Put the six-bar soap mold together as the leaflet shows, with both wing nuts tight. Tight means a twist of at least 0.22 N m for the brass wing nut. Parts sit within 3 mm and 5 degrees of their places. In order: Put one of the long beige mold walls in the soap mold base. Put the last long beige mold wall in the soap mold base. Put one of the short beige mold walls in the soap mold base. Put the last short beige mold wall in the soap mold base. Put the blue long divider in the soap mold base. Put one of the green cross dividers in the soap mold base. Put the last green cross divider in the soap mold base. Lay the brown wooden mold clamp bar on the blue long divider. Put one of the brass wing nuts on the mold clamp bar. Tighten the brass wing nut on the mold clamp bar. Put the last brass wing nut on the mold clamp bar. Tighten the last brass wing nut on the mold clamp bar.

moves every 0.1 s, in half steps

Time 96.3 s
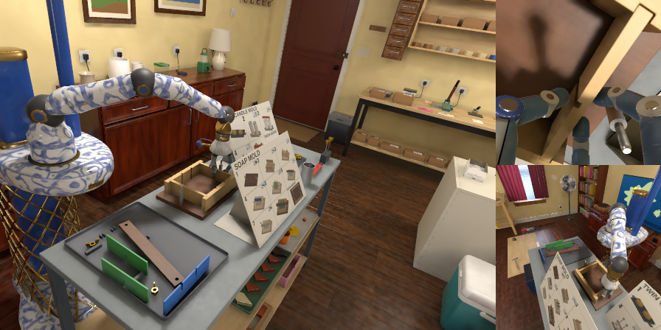C528 R486658529497600496549506587030t500480645i520513644m481514644e418567503

Rt500500502i507504502m491503502
Rt500504502i504501502m494501502
Rm498498503
Rt500504500
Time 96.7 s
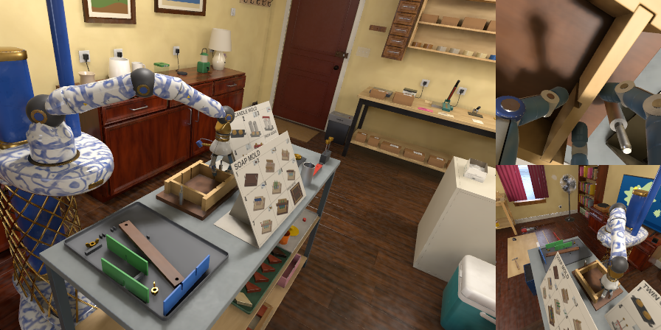C528 R486658529497600496549506587039t500481647i527516646m473517646e418567503

hold
hold
hold
R498462501
R498430501
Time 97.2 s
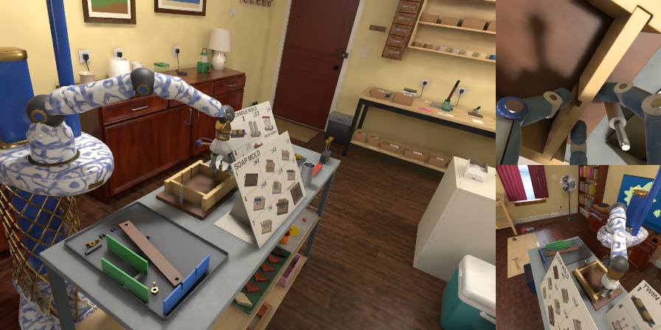C528 R486655529497600496549505587036t500483647i526515646m474515647e417565503

R497448499
R500484500
hold
R500500500
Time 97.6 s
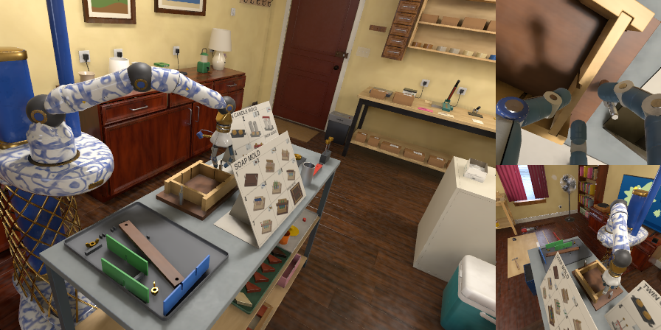C528 R486648529497600496549505587036t500483647i526515646m474515647e416562503

R499500496501502502500i499499501m503498500
R496498480503508501500i494496501m508495500
R494498457507516502500i490494501m510494500
R489496425512528502500i490494500m505497500
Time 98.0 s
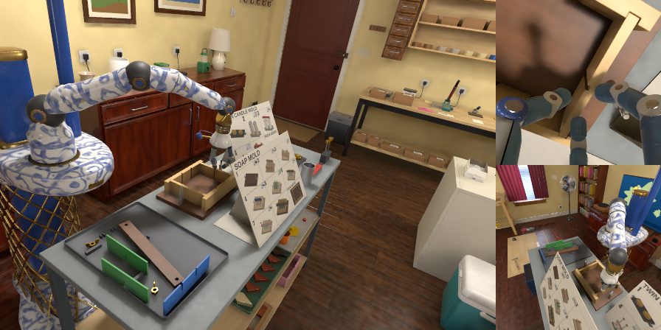C528 R485648526496600497553504585031t500483647i524514647m478513647e415560499

R485494398516538502500i494497499m505497499
R482494384519544503500i496498499
R481494381519546505500
R483494380519544505500i499499500
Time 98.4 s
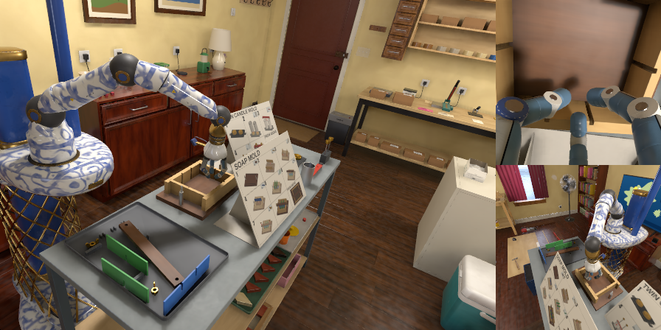C528 R482647504495599511575496566020t500483647i516509647m484509647e411553481

R483494380519544503500
R480496379519546503500
R481496381519546503500
R481496381519544505500
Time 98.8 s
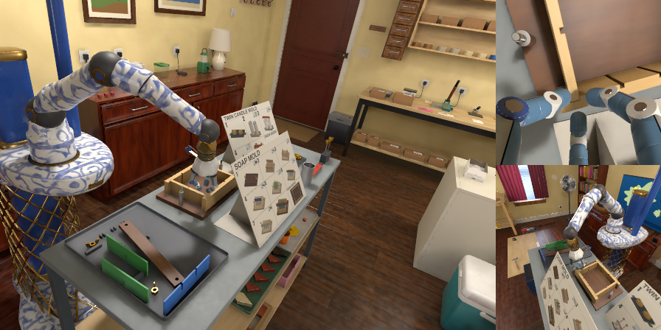C528 R478646475501596528595491531019t500483647i515509647m485509646e405550463

R481496381519544505500
R481496381519546503500
R481494381519546503500
R481496381519546503500
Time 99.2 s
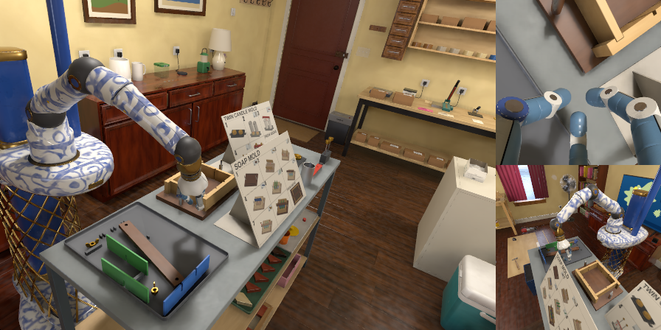C528 R474645449510591540600492495019t500483647i515509647m485509646e398553448

R481496381518544502500
R480496385518544502500
R482496395518542502500
R485498420513532501500
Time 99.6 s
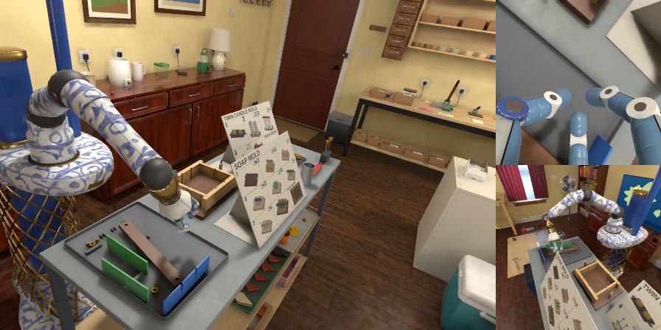C528 R470643424523585547592497461019t500483647i515509647m485509646e392560435

R489498446507520502500
R496498474503510501500
R499500492
hold
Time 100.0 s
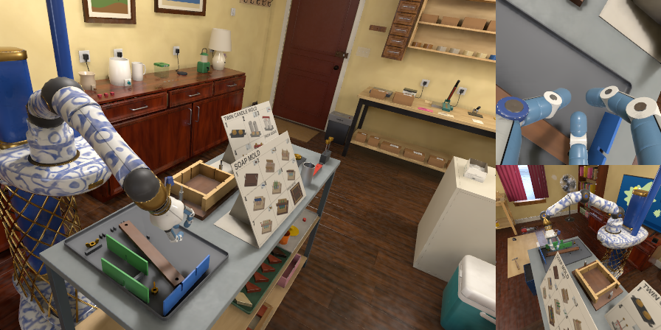C528 R469643417526584548588499453019t500483647i515509647m485509646e391563432

R501500502500500500500
hold
B505496500
B513490500
B522484499
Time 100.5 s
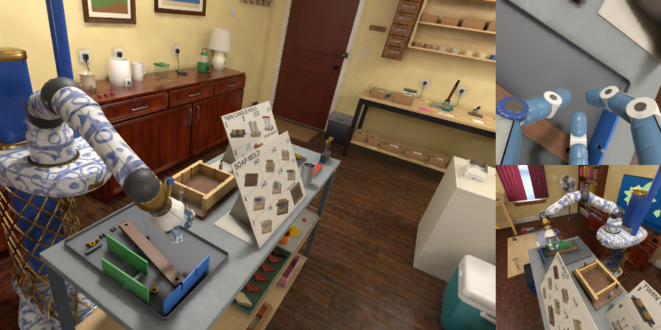C528 R470643414527584548588499453019t500483647i515509647m485509646e392563429

B529479499
B532476499
B533475499
B532476499
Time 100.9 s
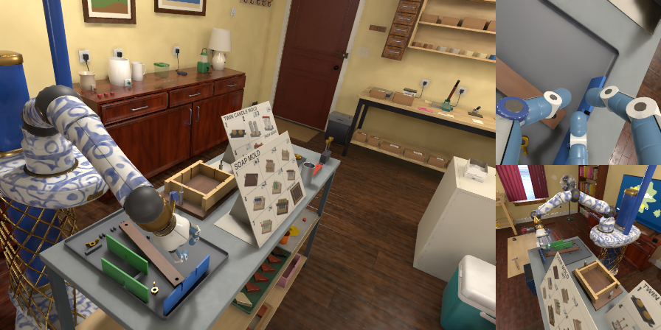C528 R476643398527584548588499452019t500483647i515509647m485509646e398563413

B528479499
B521484499
B512491500
hold
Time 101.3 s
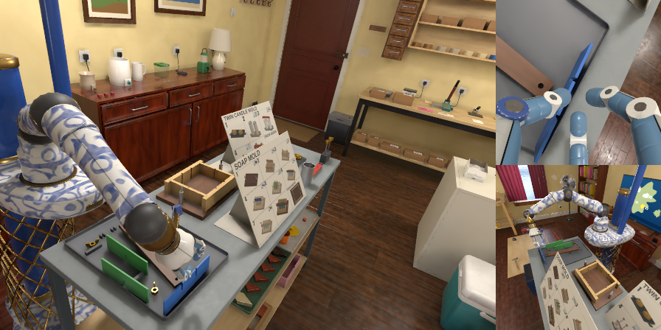C528 R480643386527584548588499452019t500483647i515509647m485509646e403563403

hold
hold
hold
hold
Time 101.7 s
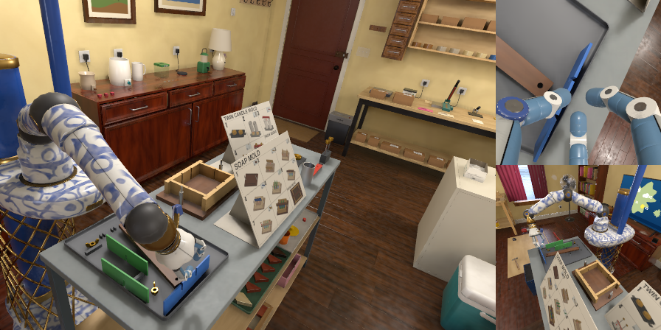C528 R480643386527584548588499452019t500483647i515509647m485509646e403563402

hold
R498512501
R499524503
R500528504
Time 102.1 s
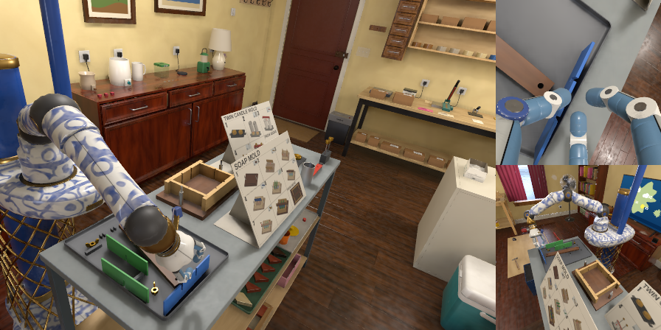C528 R480646387527584548588499452019t500483647i515509647m485509646e403564402

R500524504
R499514503
hold
R500500500
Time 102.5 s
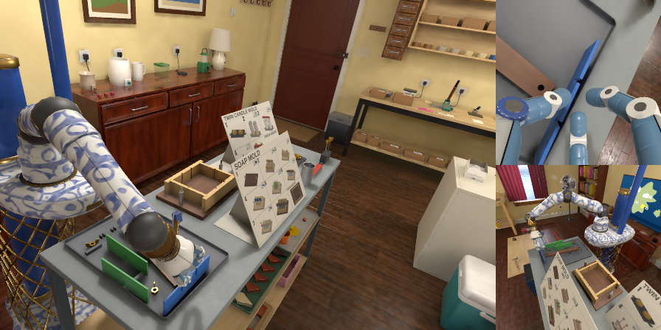C528 R480649387527584548588499452019t500483647i515509647m485509646e403565402

hold
hold
R500504500
R502508499
R504510499
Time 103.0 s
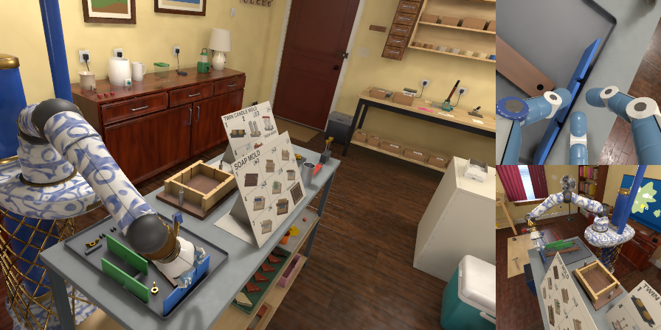C528 R480650387527584548588499452019t500483647i515509647m485509646e404566402

R502510499
R500512500
R500512500
R500510500
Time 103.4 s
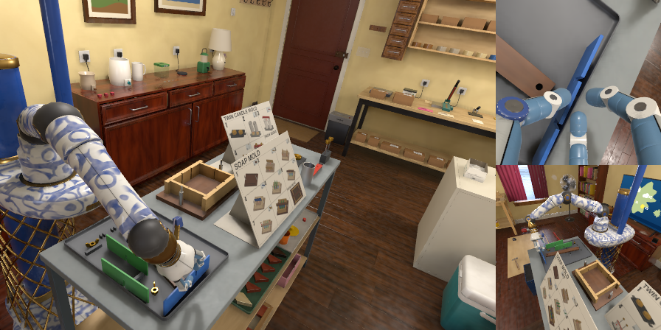C528 R481653387527584548588499452019t500483647i515509647m485509646e404568401

R500510500
R500510500
R500510500
R498512501
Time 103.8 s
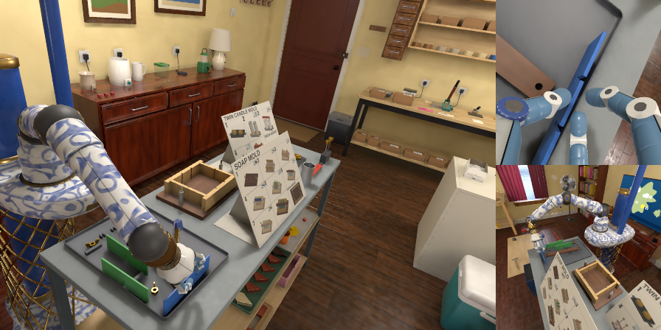C528 R481656387527584548588499452019t500483647i515509647m485509646e405569401

R498512501
R500510500
R500510500
R500510500
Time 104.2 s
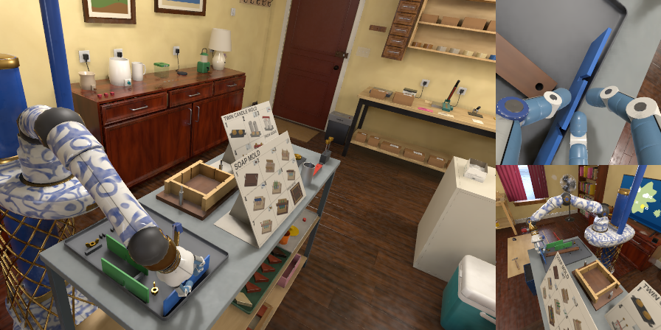C528 R481658387527584548588499452019t500483647i515509647m485509646e405570400

R500510500
R500510500
R500512500
R500512500
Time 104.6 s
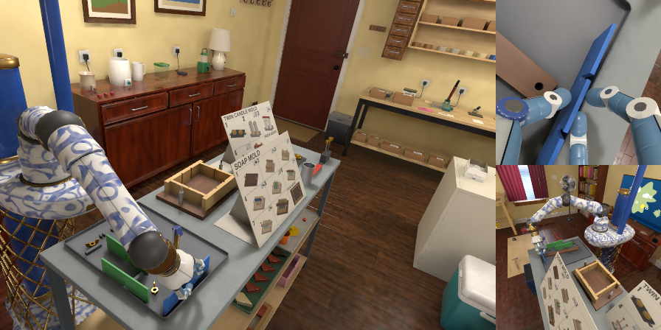C528 R481661387527584548588499452019t500483647i515509647m485509646e405572400

R500510500
hold
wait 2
Rt500505500i496498500m503498500
Rm504498500
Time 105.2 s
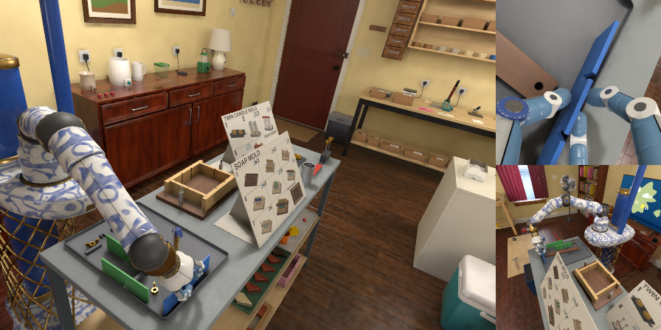C528 R481662387527584548588499452018t500484647i515508647m485509646e405572400

Rt500506500i495498500m504498500
Rt500506500i495497500m504498500
Rt500501500i495497500m504497500
Ri495496499m502498500
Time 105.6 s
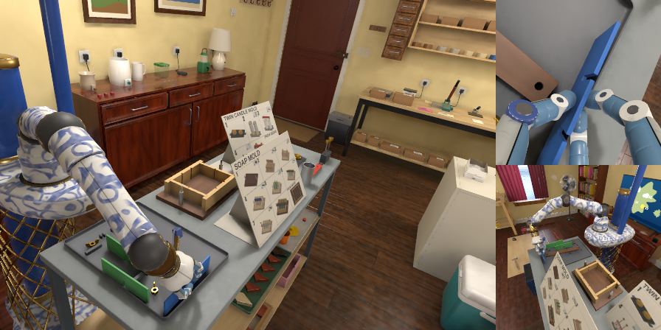C528 R481662387527584548588499452008t500489648i510507648m489507647e405572400

Ri494495499m499500500
Rt500507497i495496497m505497497
Rt500518490i482488486m519489487
Rt500528482i471482473m530482475
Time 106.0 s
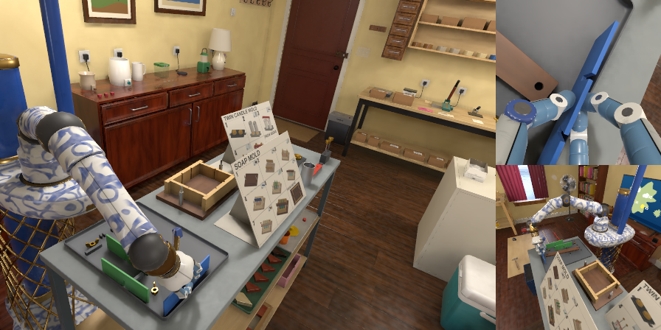C528 R481662387527584548588499452003t500489647i505505646m493505645e406572400

Rt500531478i468479467m531480470
Rt500530479i469480469m531481471
Ri469480468m530481471
hold
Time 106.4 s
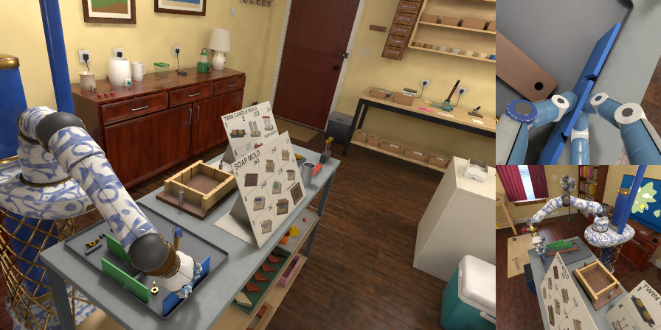C528 R481662387527584548588499452000t500490646i505505646m495505644e406572400

hold
hold
R500478500
R500454504
R497434531503498501500
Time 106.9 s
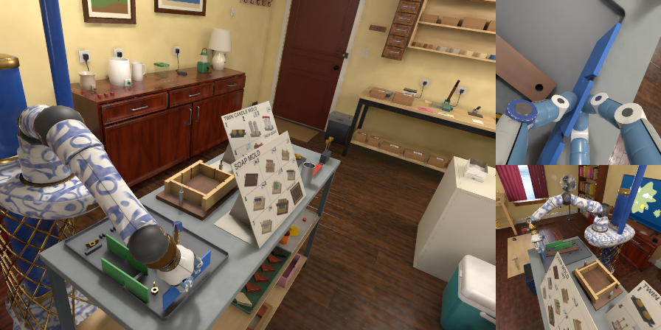C528 R481655388527584548588499452000t500490646i505505646m495505644e405569401

R496424560
R495434588
R492448609
R491458618
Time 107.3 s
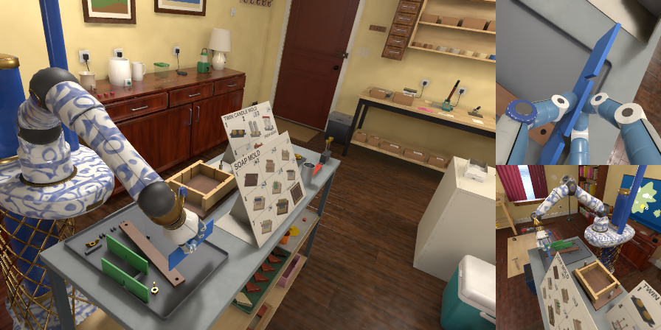C528 R480642409526583548588500453000t500490646i505505646m495505644e401551409

R492464620
R493472621501498502500
R494478623
R494484623
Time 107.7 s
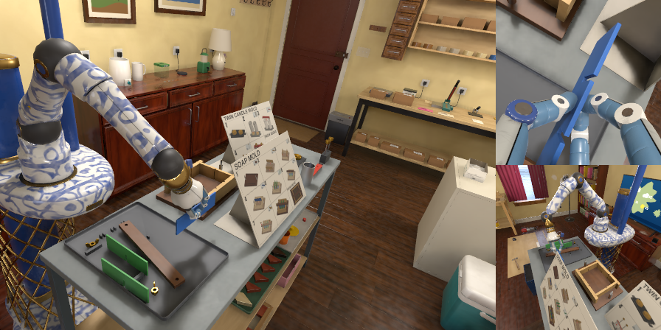C528 R478636436525584548588500453000t500490646i505505646m495505644e398539421

R491490622503498501500
R491494622
R492498624
R492500624501498502500
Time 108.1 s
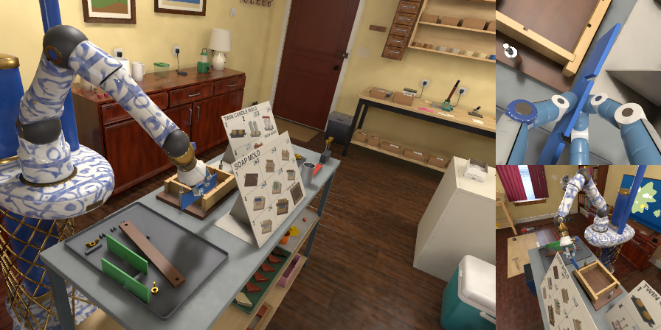C528 R476636464524584549589501454000t500490646i504505646m495505644e398533432

R491500622
R492500624
R494498623
R492500620
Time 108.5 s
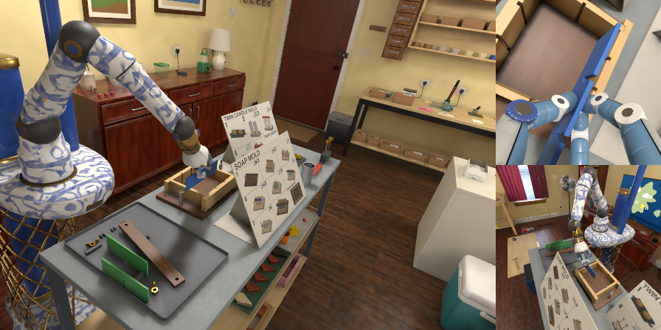C528 R475636491523584549589502455000t500490646i504505646m495505644e400531443

R491500611502498499500
R494500587
R495500558
R499498529
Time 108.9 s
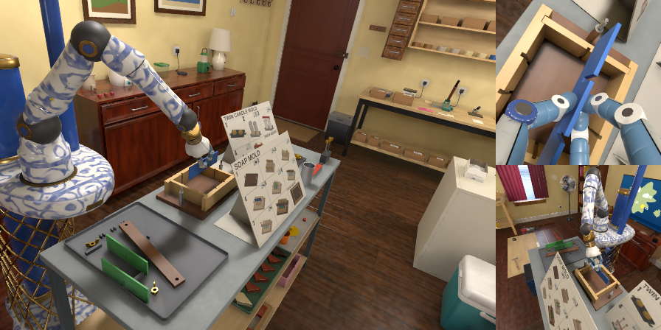C528 R473636508523583550589502455000t500490646i504505646m495505644e403531452

R499498509
hold
hold
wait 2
R499516498
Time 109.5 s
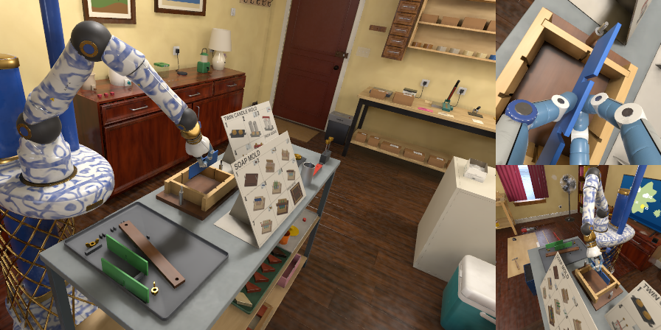C528 R473636509523583550589502455000t500490646i504505646m495505644e403531452

R497532499497500499500
R499536498
R498530501
R500516500
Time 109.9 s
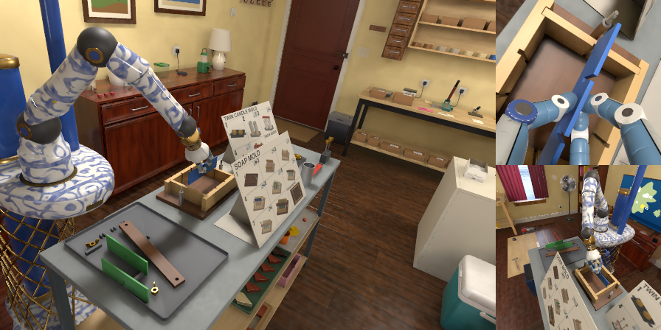C528 R473643509524584549590501455000t500490646i504505646m495505644e407534451

hold
hold
hold
R499500498
R497504499
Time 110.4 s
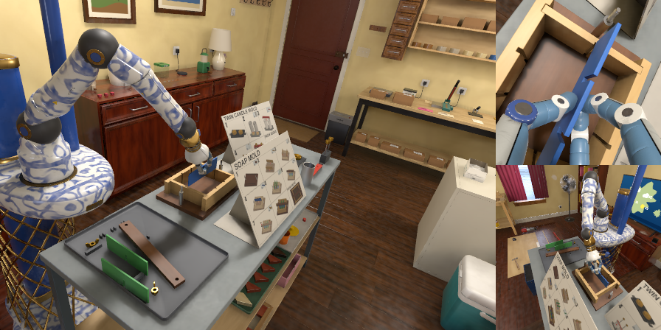C528 R473644508524584549589501455000t500490646i504505646m495505644e407534451

R497506499
R500508500
R500510500
R500510500
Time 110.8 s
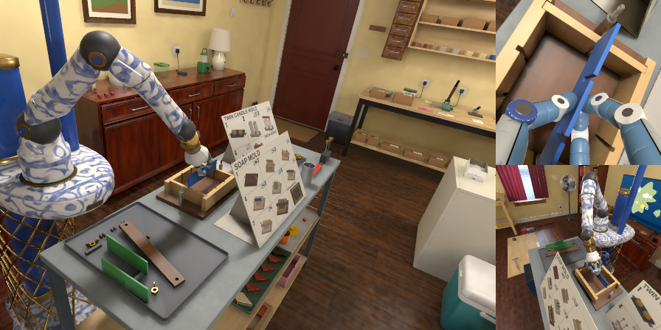C528 R473646508524584549590501455000t500490646i504505646m495505644e408536450

R500508500
R500504500
hold
hold
R499502498
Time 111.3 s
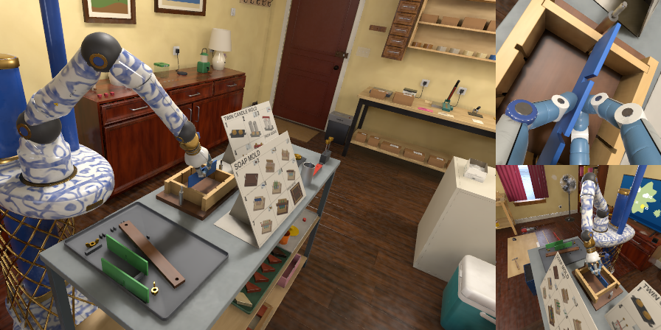C528 R473647508524584549589501455000t500490646i504505646m495505644e409536450

R499506498
R500508500
R500510500
R500510500
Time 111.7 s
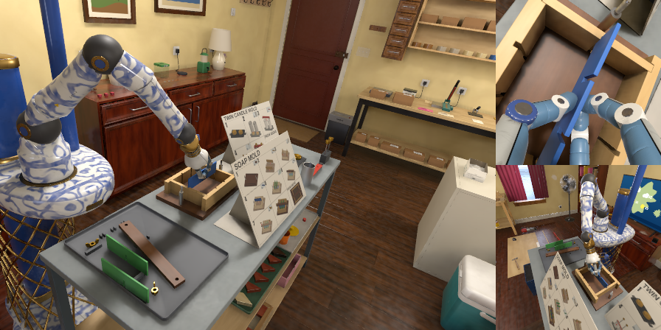C528 R473649508524584549589501455000t500490646i504505646m495505644e410537449

R500510500
R500510500
R500510500
R500510500502500499500
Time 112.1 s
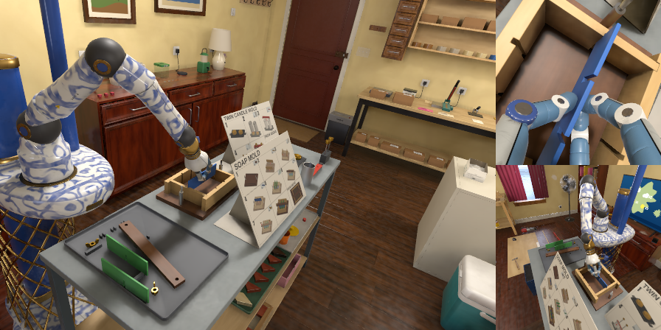C528 R473652509524584549589501455000t500490646i504505646m495505644e412539449

R499512498
R499512498
R500510500
R500510500
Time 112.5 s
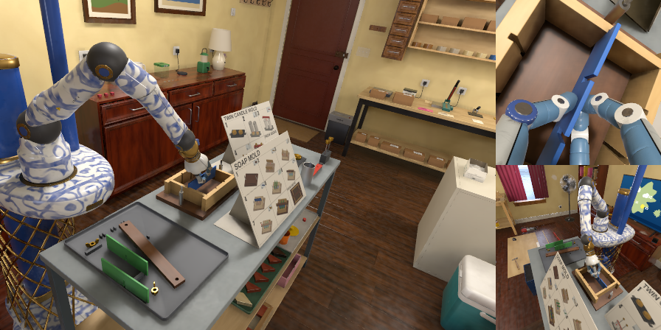C528 R473654508524583550589501455000t500490646i504505646m495505644e413541447

R500510500
R500510500
R498510501
R500510500
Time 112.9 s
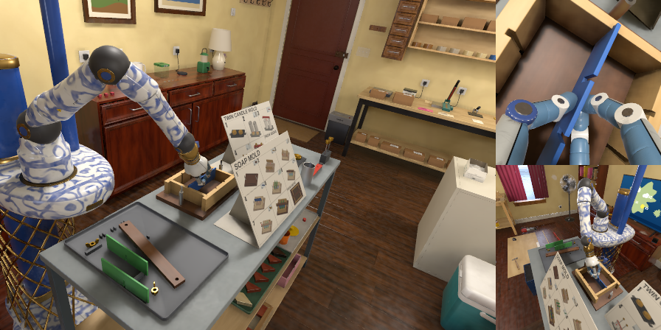C528 R473657508524583550589501455000t500490646i504505646m495505644e415543446

R500512500
R500512500
R500508500
R499504498
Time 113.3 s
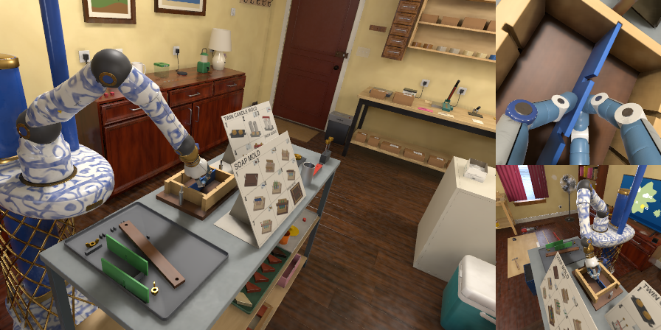C528 R473659508524583550589501455000t500490646i505505645m495505644e416545446

R500500500t500529480
hold
R500500500
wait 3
Rt500517490i481487485m518488486
Rt500502499i498499499m502499499
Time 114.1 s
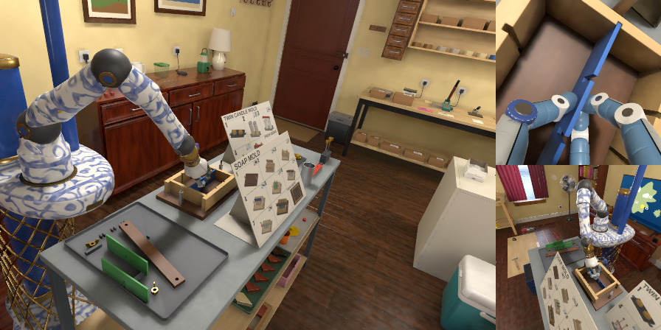C528 R473659508524583550589501455000t500490646i505505646m495505644e416545446

Rt500499500i501500500m499500500
Rt500499500i501501500m499501500
R500500500t500499499i501500499m499500499
Rt500498499i502501499m498501499
Rt500495500i506503500m495502501
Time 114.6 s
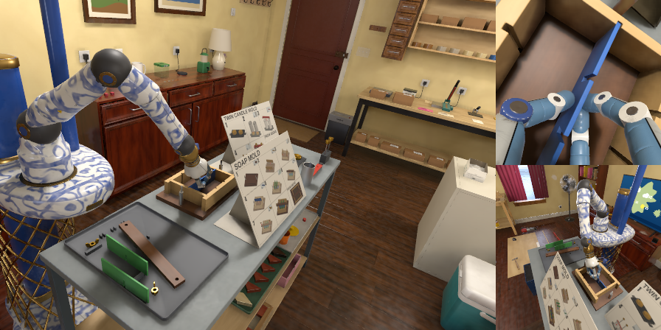C528 R473659508524583550589501455007t500486646i508507646m492507644e416545446

Rt500494500i507502501m494502502
Rt500497500i507501501
Rt500499500m496501501
Ri502500500
hold
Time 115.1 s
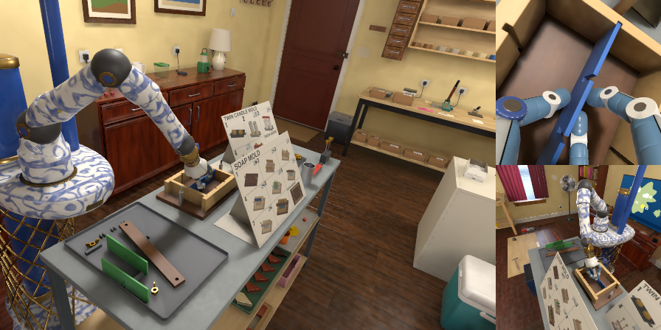C528 R473659508524583550589501455018t500482646i515508647m486509646e416545446

R502500499m499500500
hold
hold
R499498498
R499492498
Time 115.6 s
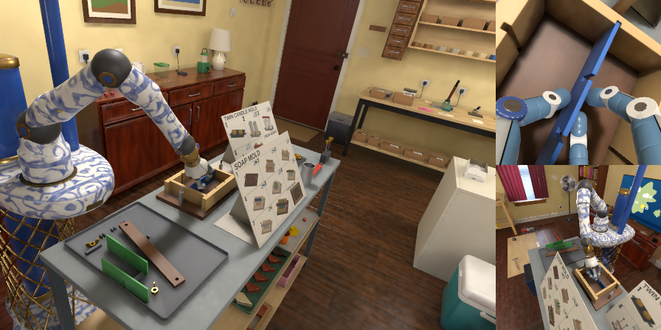C528 R474659508524583550589501455019t500482646i515509646m485509646e416545446

R500480500
R500464500
R500446500
R500442500
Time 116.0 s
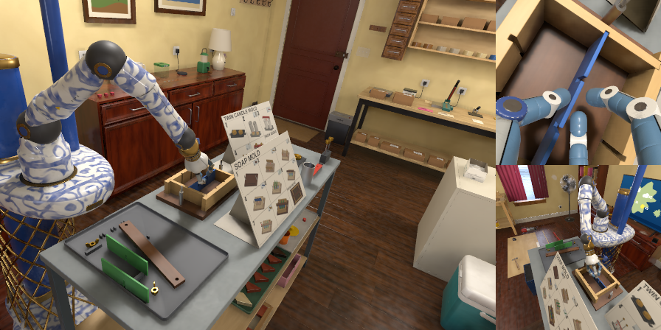C528 R474651508524583550589501455019t500482646i515509646m485509646e412539448

R498456501
R500476500
R500490500
hold
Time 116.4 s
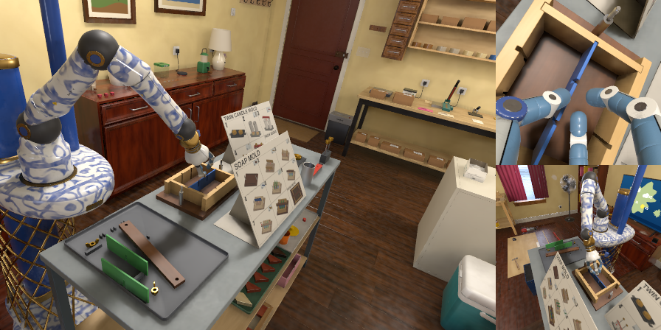C528 R473645508524583550589501455019t500482646i515509646m485509646e408535449

hold
hold
R495496483497494499500
R490490459493484499500
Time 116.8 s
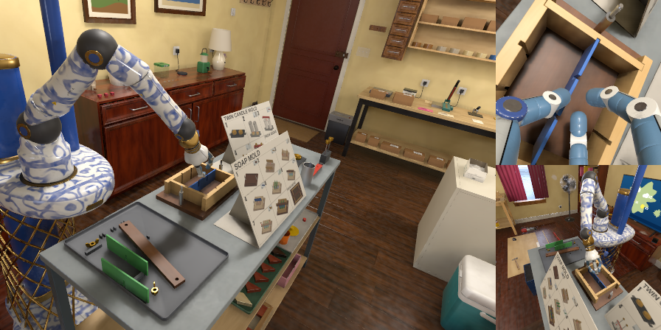C528 R473644505523584549591500459019t500482646i515509646m485509646e407535449

R481484430488472496500
R474480409485464495500
R469480396483460496500
R469482390481456497500
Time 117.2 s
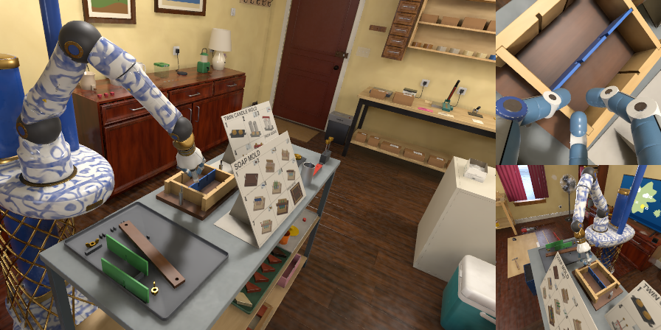C528 R466640485513589544599492485019t500482646i515509646m485509646e400531443

R468484388481456497500
R467488386481456495500
R465492387479456496500
R466496389480456497500
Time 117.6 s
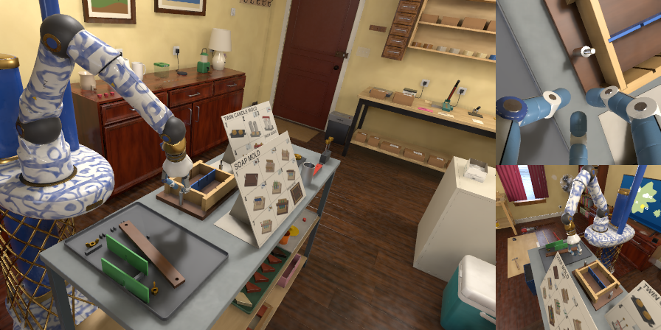C528 R459638460504594534597488519019t500482646i515509646m485509646e394528438

R466502389480456497500
R466508389479456496500
R466516389479454496500
R467524390479454496500
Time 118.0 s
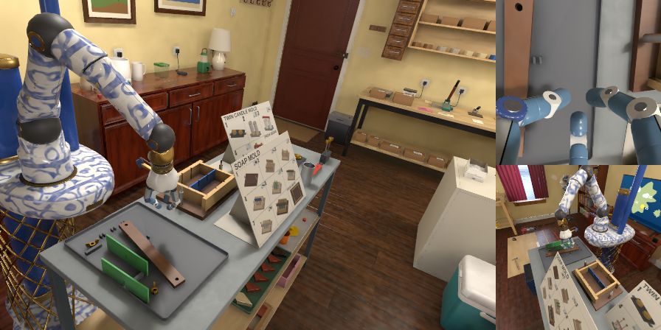C528 R451640435499598520585490552019t500482646i515509646m485509646e390528433

R467530392479456496500
R468536394479456496500
R468540399481456497500
R469540407481460497500
